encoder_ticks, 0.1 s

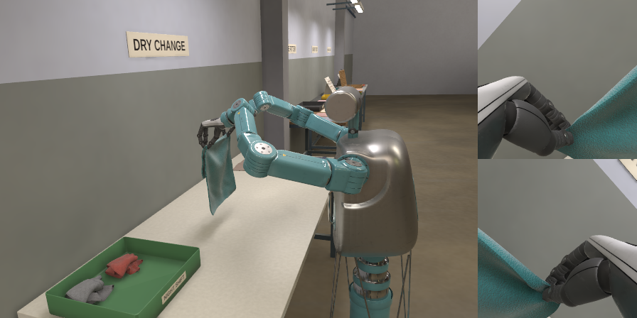R joints 120 22 -79 84 55 -82 61, 648 -82 1212, 37 0 -93, 93 0 37, 2, tips 15 39 126, 22 55 126, 5 55 127. L joints 115 29 -72 89 52 -84 55, 648 135 1210, 37 0 -93, -93 0 -37, 1, tips 16 -34 125, 21 -50 125, 6 -51 126. Torso joints 250. Base. Camera -5 1443 1539, 35 -90 -26, -93 -35 -5
3417,2297,1149,3007,2675,1115,2744,2,15,39,126,22,55,126,5,55,127,3357,2379,1232,3059,2645,1092,2679,1,16,-34,125,21,-50,125,6,-51,126,250,0,0,2048

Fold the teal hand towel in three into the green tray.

3417,2297,1149,3007,2674,1115,2744,0,19,73,110,20,34,116,5,41,120,3357,2379,1232,3060,2644,1092,2679,0,19,-65,111,19,-30,115,5,-42,120,250,0,0,2048
